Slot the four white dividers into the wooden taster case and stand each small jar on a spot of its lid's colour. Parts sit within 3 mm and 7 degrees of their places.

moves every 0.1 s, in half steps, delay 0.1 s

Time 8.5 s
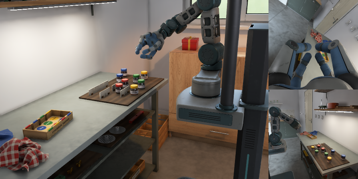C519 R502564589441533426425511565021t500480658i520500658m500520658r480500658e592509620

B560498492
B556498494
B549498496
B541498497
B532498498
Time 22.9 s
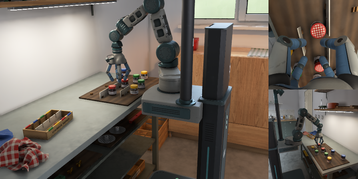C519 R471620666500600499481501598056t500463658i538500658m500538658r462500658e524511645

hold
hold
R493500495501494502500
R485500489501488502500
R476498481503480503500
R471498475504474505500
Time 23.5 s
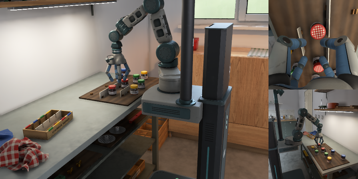C519 R469620665499600500477500597056t500463658i538500658m500538658r462500658e524511645

R468498472504474507500
R469500473502474506500
R475500480501480504500
R483500486500486503500
R494500492500492503500
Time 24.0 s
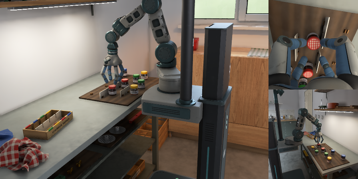C519 R461619659495600502456495590056t500463658i538500658m500538658r462500658e521511642

hold
hold
hold
R501518502
R501536502t500507500i493500500m500493500r507500500
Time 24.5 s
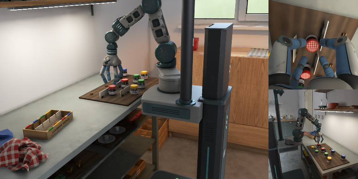C519 R461619658493600502453495588056t500463658i538500658m500538658r462500658e521511642

R500542500t500503499i496500499m500496499r504500499
R500536500t500507497i489500496m500488496r511500496
R500522500t500506500i494500500m500494500r506500500
Rt500503501i496500501r503500501
Rt500499500i500500501m500500501r500500501
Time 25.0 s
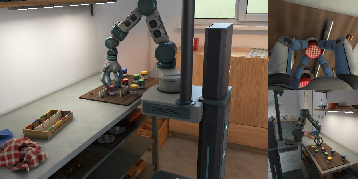C519 R461628658493600502453495588041t500469656i530500656m500529656r470500656e516513644

Rt500504497i491500496m500491496r510500496
Rt500510495i482500491m500482491r518500491
Rt500512495i480500490m500480490r520500490
R502498499
R510490494
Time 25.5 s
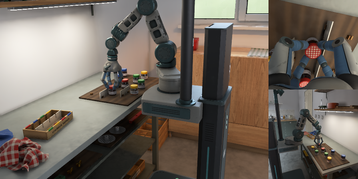C519 R461628658493600502453495588039t500470656i529500656m500528656r471500656e516513644

R518484490
R521496487
R517512489t500508497i486500494m500486494r514500494
R508512494t500503499i495500498m500495498r505500498
R503504497t500499500i501500500m500501500r499500500
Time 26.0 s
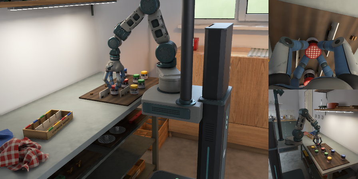C519 R464628656493600502453495588038t500470656i529500656m500528656r471500656e519512642

Rt500497500i503500500m500503500r497500500
Rt500497500
hold
Rt500501500
Rt500501500
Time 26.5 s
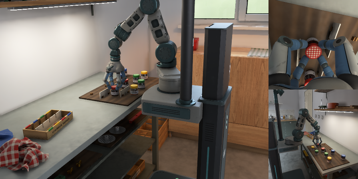C519 R465628655493600502453495588044t500468656i532500656m500531656r468500656e519512642

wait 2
Rt500498500i502500500m500502500r498500500
hold
Rt500497500i504500500m500504500r496500500
Rt500497501i504500501m500505501r496500501
Rt500497501
Rm500503501r497500501
Rt500498501
Ri501500500
Rm500501500
R500490500
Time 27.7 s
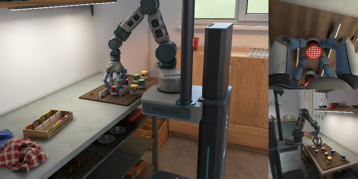C519 R465628655493600502453495588056t500462657i537500657m500537657r462500657e519512642

R501470502
R513456510496504498500t500512500i488500500m500488500r512500500
R535452523490510498500
R555470534486516499500t500513500i488500500m500488500r512500500
R569502544483520499500t500508500i491500500m500491500r509500500
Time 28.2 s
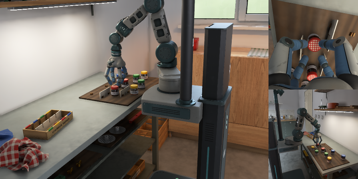C519 R468620657494600499456498590041t500470658i530500658m500530658r470500658e526510642

R564524540485518497500t500505498i494500497m500493497r507500497
R547524531487512498500t500505500i496500500m500496500r504500500
R528514518492508499500t500503498i496500498m500496498r504500498
Rt500508497i489500496m500489496r511500496
Rt500501500i499500500m500499500r501500500
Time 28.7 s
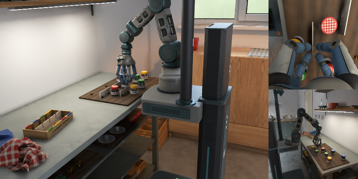C519 R482623666494599488469510594022t500480657i521500656m500521657r479500657e533511647

Rt500504498i494500497m500493497r507500497
R500500500t500497502i504500503m500504503r496500503
R500512500t500501499i497500499m500497499r503500499
R500532500501498502500t500505498i491500496m500491496r509500496e488512513
R500546500t500501502i499500502m500499502r501500502
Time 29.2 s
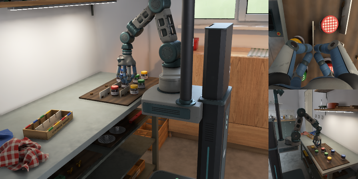C519 R482624666494599488469510595014t500483656i517500655m500516656r484500656e532511648

R502544499
R500532500t500499503i503500504m500502504r498500504
R500516500t500504500i498500501m500503501r497500501
Rt500505500i496500500
Rt500505500i495500500
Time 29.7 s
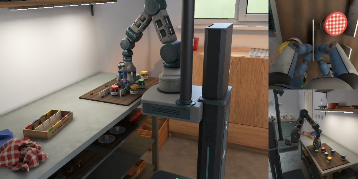C519 R482634666494599488468510594011t500485658i515500657m500515658r485500658e527514652

Rt500503498i495500497m500493497r507500497
Rt500508494i487500492m500484493r515500493
Rt500513491i479500486m500478488r522500488
R500488500t500514492m500480489
R500466500
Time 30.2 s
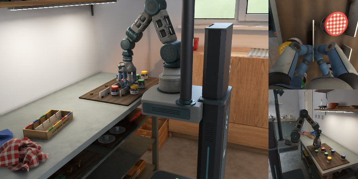C519 R482634666494599488468509594005t500488656i512500656m500512656r488500656e527514651

R494440492500502500500t500512493
R483418477500506500500
R468424456499514498500
R452452431497522500500
R440478414497528500500
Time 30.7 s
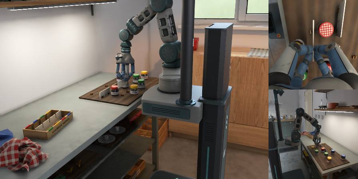C519 R479618661493599488473509596004t500489656i512500656m500512656r488500656e535510644

R436492407498528501500
R436498407498528501500
R436502410498530501500
R435500408498530501500
R435500408498530501500
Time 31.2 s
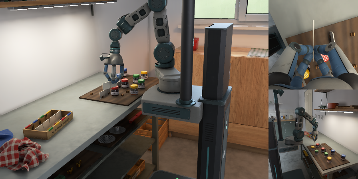C519 R463615637489599490499510599004t500489656i512500656m500512656r488500656e528509638

R436500407497530503500i480499488m501482489r518499489
R438500409497530503500i480499488m501482489r518499489
R435500408500528503500i480498488m501481489r518498489e441508471
R435500408500528503500i480498488m501481489r518498489
R438500409500530503500i480498488m501481489r518498489
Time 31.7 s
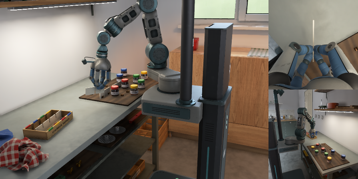C519 R445615613486599492526511596004t500489656i512500656m500512656r488500656e513510631

R436500407498530501500i480498488m502481489r518498489
R436502407498530501500i480498488m502481489r519498489
R436500410498530504500i480498488m502481489r519498489
R436500410498528504500i480498488m502481489r519498489
R436500407500528503500i480498488m502481489r518498489
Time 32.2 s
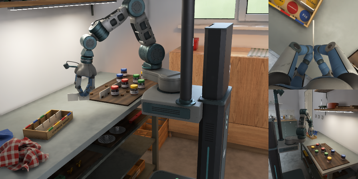C519 R428615588483598496551513585004t500489656i512500656m500512656r488500656e495514617

R435504408500530503500i480498488m502481489r518498489
R436508410501530504500i480497487m502481488r518497489
R437514411501528504500t501512493i480497488m502481488r519497489
R438520409500528503500t501512493i481497488m502481488r519497489
R447522422500524503500i480497488m502481489r519497489
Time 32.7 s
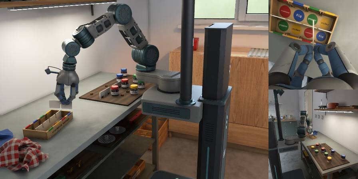C519 R411617563480598501572514568004t500489656i512500656m500512656r488500656e478521597

R462516446500516503500t501512493i480497488m502481489r518497489
R472510464500512503500t501512493i480497488m502481489r518497489e477538470
R474508470500510503500t501512493i480497487m502481488r518497489e484566485
R477512467500510503500t501512493i480497487m503481488r518497489e490574485
R479512466500510503500t501512493i480497487m503481488r518497489e488564476
